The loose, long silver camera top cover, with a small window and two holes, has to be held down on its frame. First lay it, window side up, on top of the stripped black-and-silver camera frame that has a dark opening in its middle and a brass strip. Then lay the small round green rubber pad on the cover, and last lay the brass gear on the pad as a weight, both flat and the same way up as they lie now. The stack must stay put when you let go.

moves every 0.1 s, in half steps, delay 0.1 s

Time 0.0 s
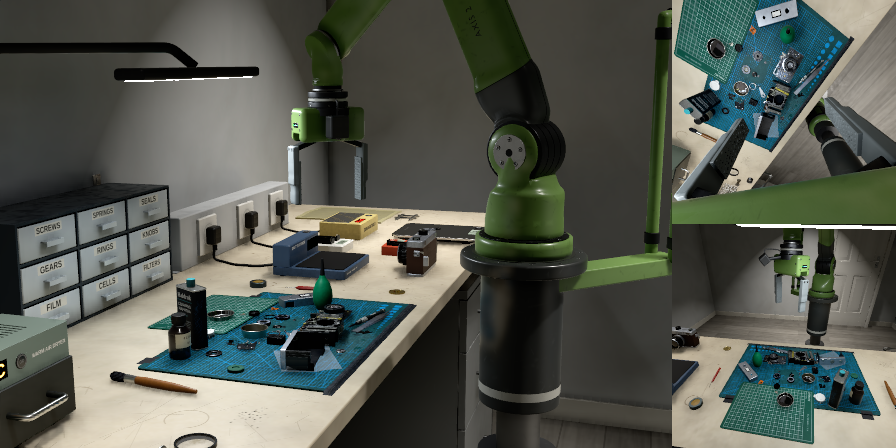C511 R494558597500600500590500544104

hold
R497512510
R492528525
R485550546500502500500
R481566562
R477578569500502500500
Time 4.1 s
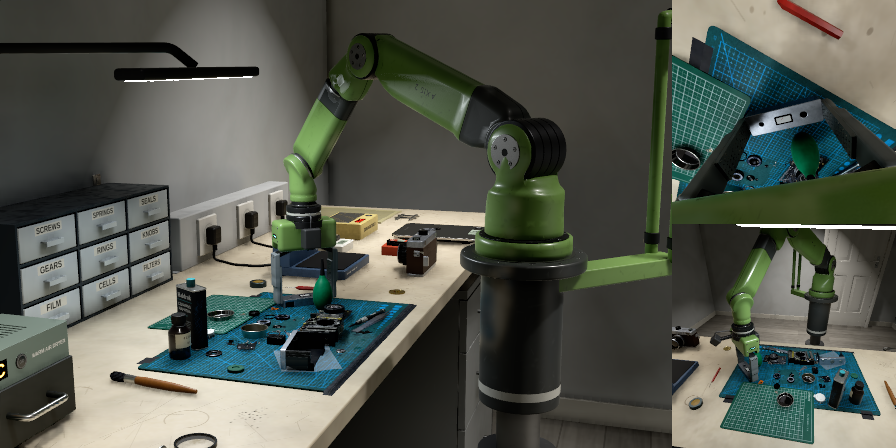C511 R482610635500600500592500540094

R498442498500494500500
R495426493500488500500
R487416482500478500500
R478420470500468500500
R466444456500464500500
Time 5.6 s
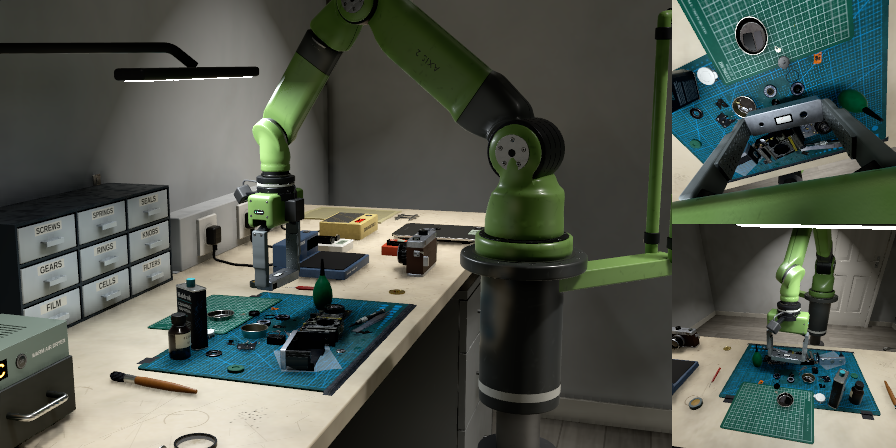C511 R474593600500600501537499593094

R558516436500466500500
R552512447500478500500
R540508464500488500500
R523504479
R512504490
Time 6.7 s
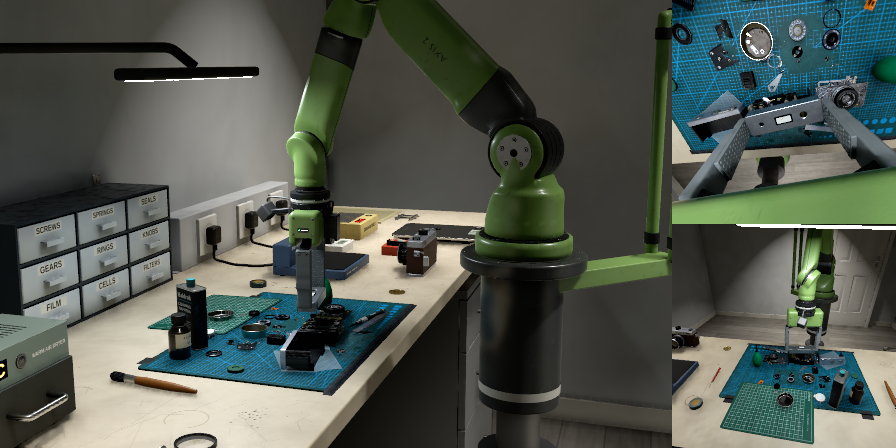C511 R489598586500600500517500598094

R515532496
R506526499
R502518500
hold
hold
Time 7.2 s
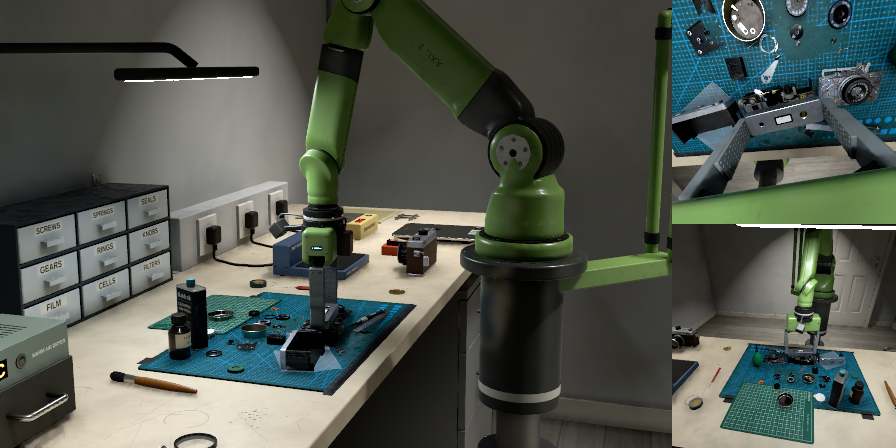C511 R492604585500600500517500598094

hold
R500500500500500500510
R500500500500500500507
hold
hold
hold
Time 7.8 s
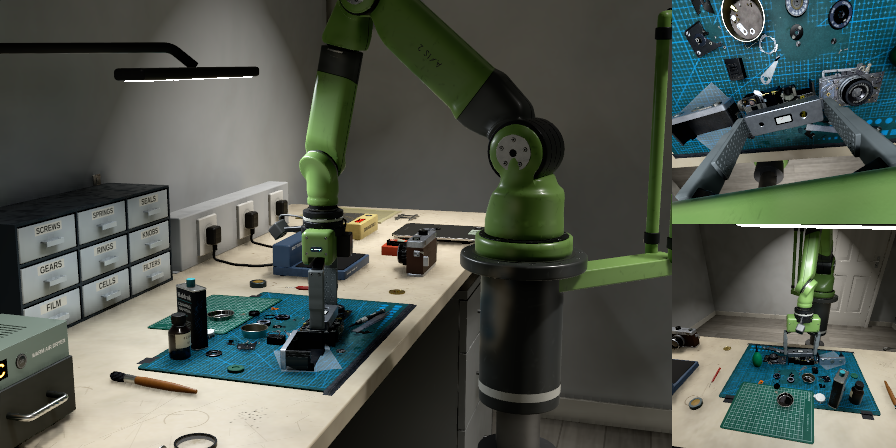C511 R492604585500600500517500598101

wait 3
R500488500
R497474495
R483468477
R464472454500500500460
R449482436500500500460
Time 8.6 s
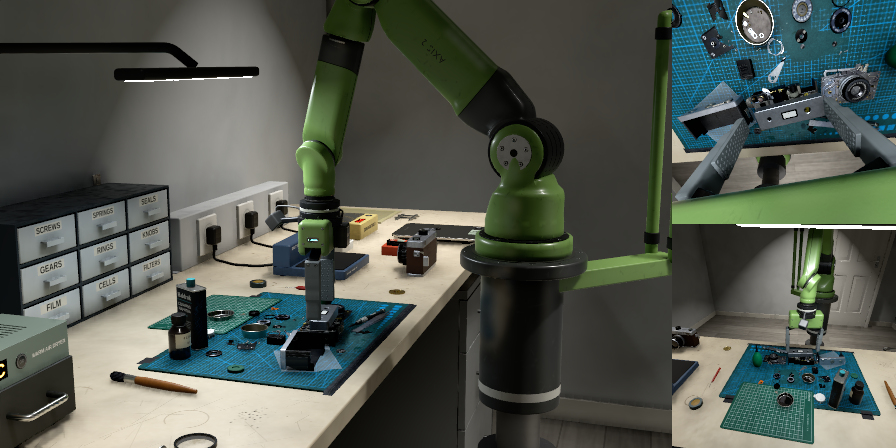C511 R489599581500600500518500598100

R441490424498500500460
R439498420498500500460
R436500417500500500460
R436504415500500500469
R438508418
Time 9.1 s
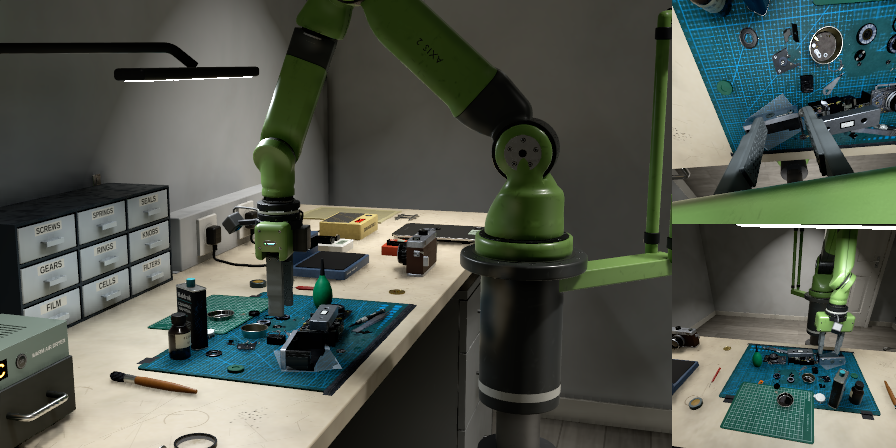C511 R473598561500600501518499598033

R441516422
R448524431
R461530450
R478530472
R490522488
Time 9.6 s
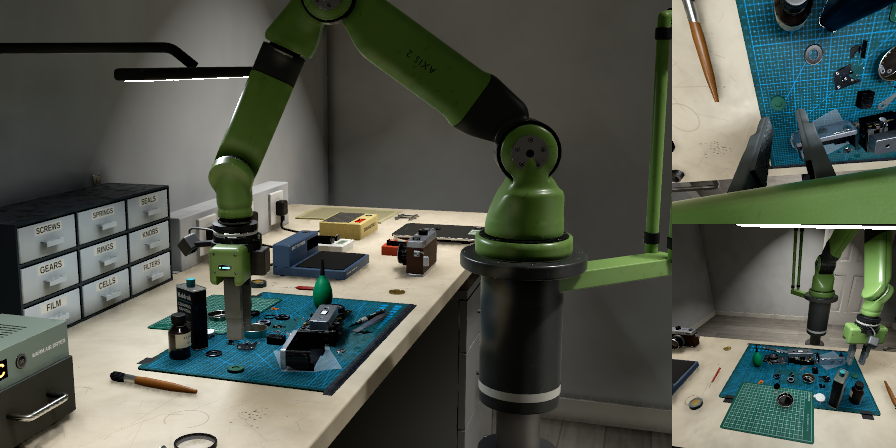C511 R462603547500600500518500598031

R497510495
hold
R500500500
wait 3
R500520500
R500540500
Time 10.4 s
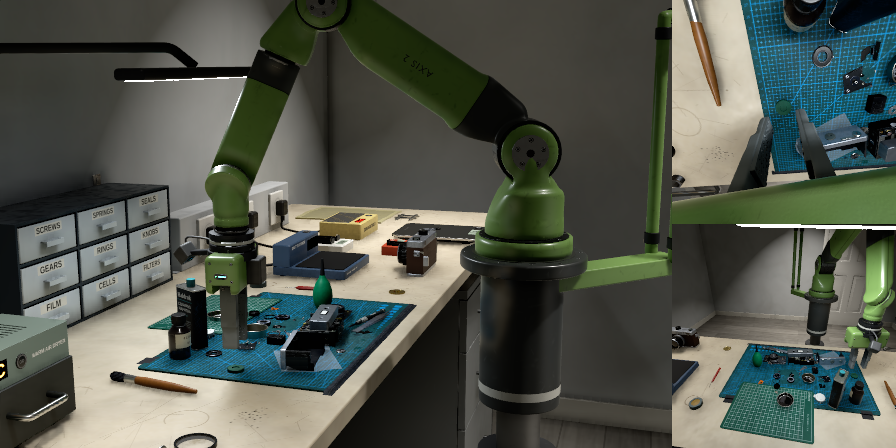C511 R461605546500600500518500598031

R500546500
R500538500
R500526500
R500518500
hold
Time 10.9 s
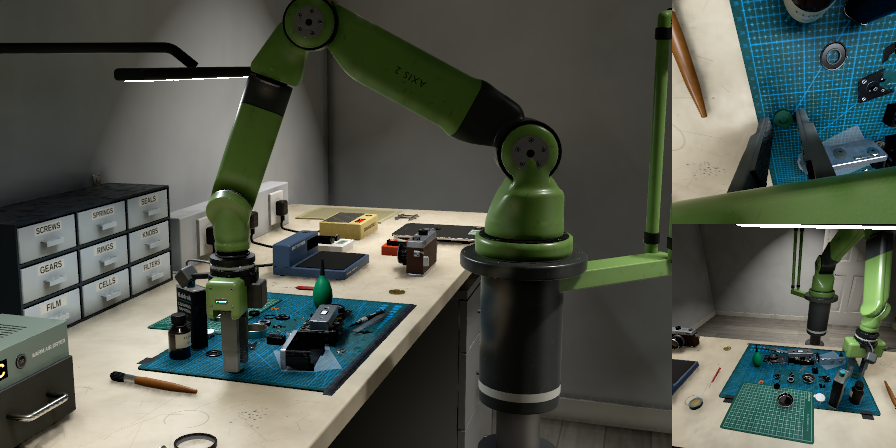C511 R461614546500600500518500598031

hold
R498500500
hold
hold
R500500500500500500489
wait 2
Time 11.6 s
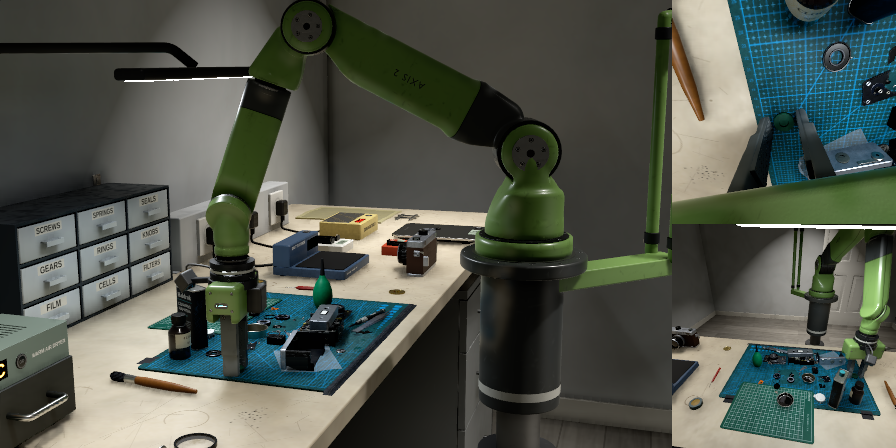C511 R461615546500600500518500598028

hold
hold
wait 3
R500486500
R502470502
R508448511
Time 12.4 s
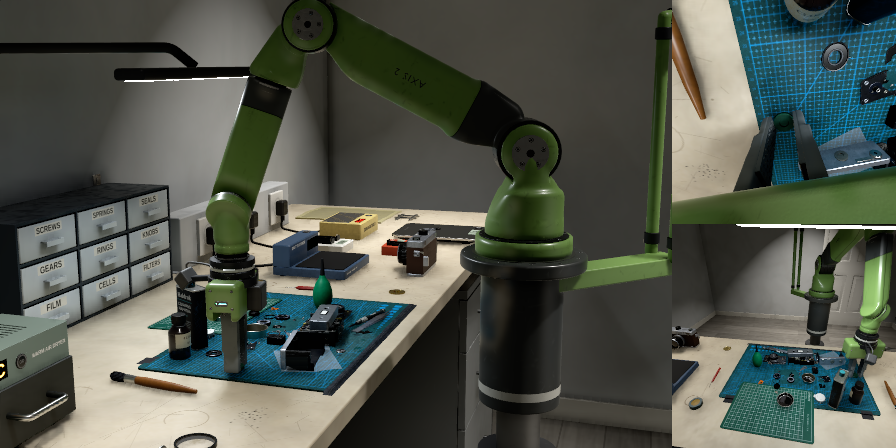C511 R461613546500600500518500598023

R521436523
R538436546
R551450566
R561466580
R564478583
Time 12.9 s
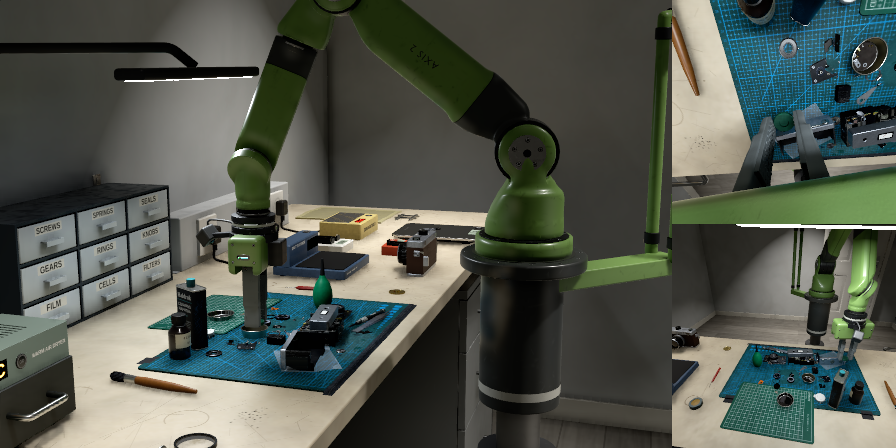C511 R471599559500600500517500598024

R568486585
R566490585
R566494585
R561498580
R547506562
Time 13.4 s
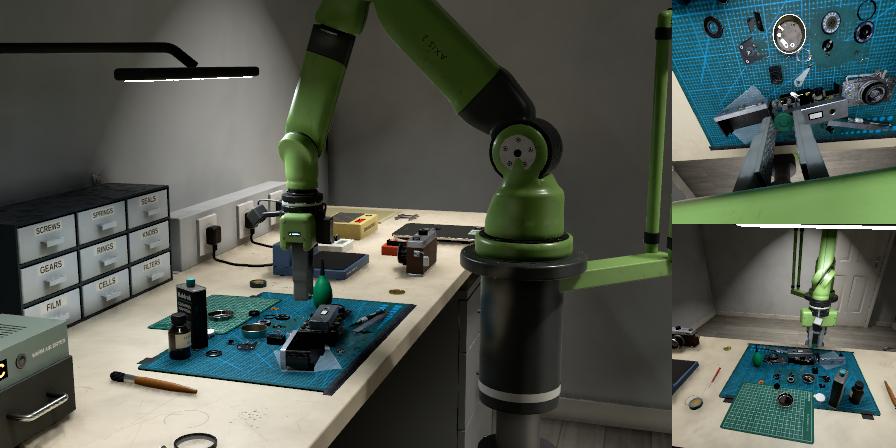C511 R487596579500600500518501598023

R532512541
R517510523
R508506511
R501502504
hold
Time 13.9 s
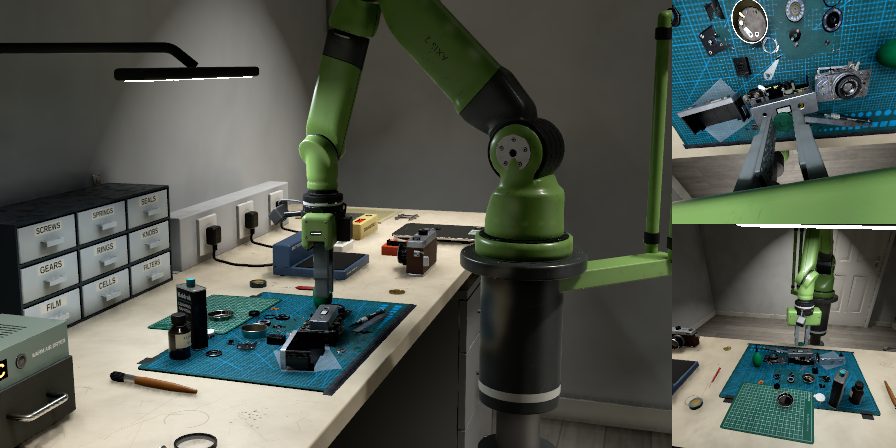C511 R492598585500600500518500598023

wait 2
R500520500
R500538500
R500540500
R498526500
hold
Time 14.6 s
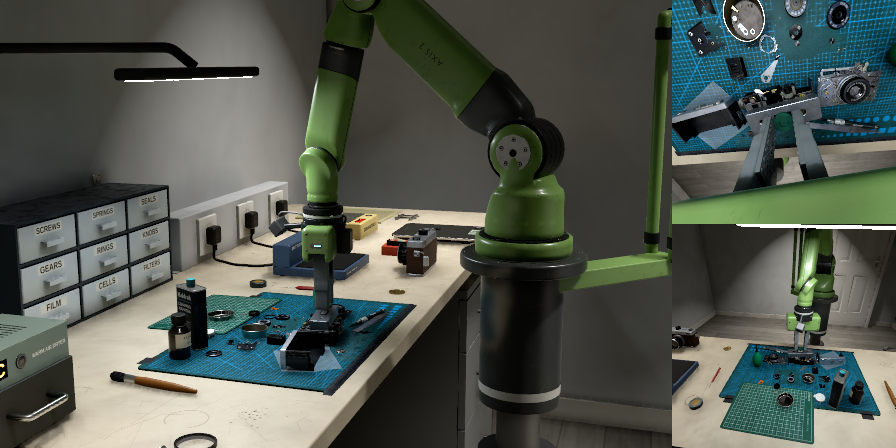C511 R492604585500600500518500598023

hold
hold
R500500500500500500510
R500500500500500500507
hold
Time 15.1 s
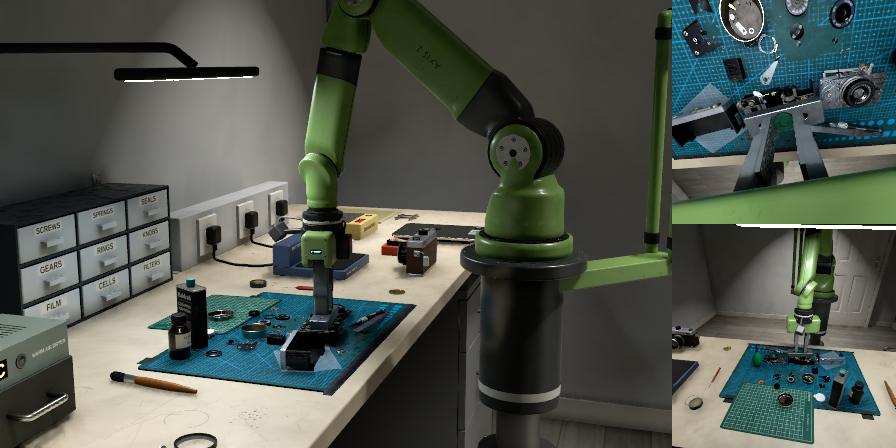C511 R492605585500600500518500598027

hold
hold
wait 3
R500486500
R503474505
R514470528
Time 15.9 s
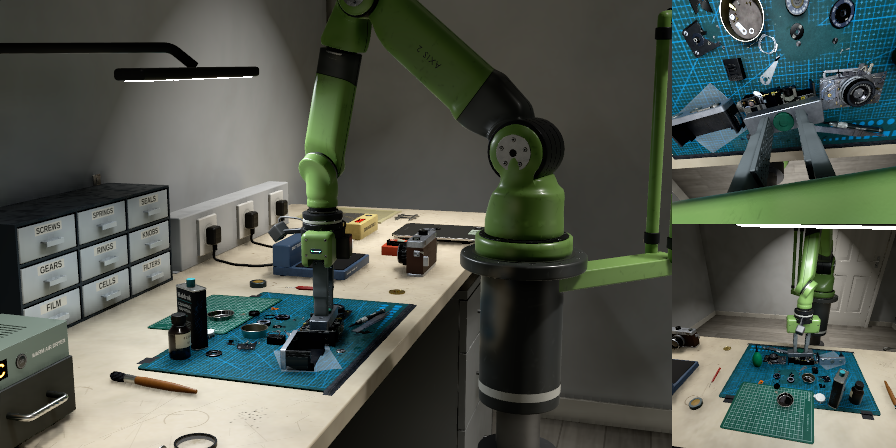C511 R492603585500600500518500598030

R528476557
R538486581
R543494591500500500508
R546500598
R548502600
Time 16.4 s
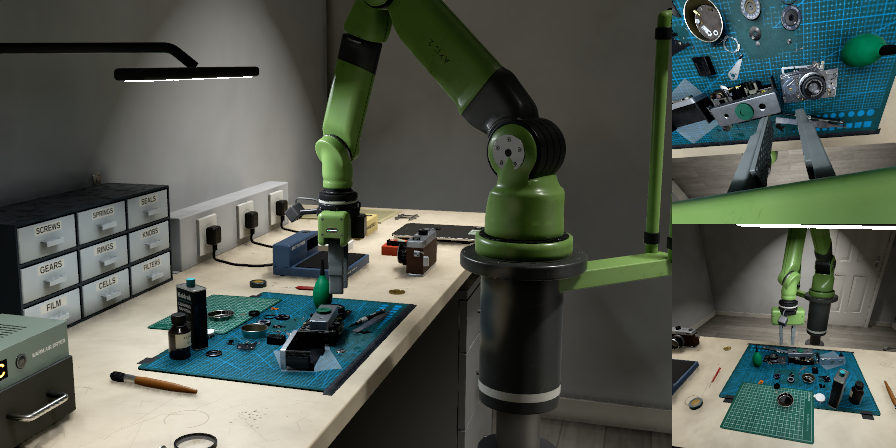C511 R500599602500600500518500598030

R548504598
R548506600
R548506600
R546506598
R546506598
